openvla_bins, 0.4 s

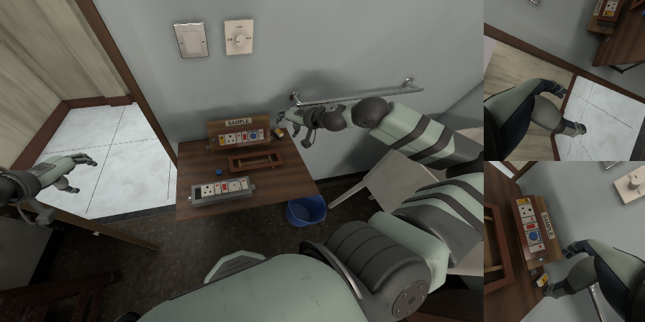R 169 -127 609, -4 28 96, -65 -73 19, 69, tips 12 -1 104, 20 80 105, 5 80 105, -9 34 55. L -441 43 449, -17 32 93, -20 91 -35, 66, tips 12 0 104, 19 -79 105, 5 -79 105, -9 -34 55. Base. Head -19 54. Camera 1431, 0 -58 -81

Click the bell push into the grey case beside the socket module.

140 116 197 132 134 170 224 128 128 128 128 128 128 128 128 128 128 128 128 128 128 128 128 128 128 210 128 128 128 128 128 128 128 128 128 128 128 128 128 128 128 128 128
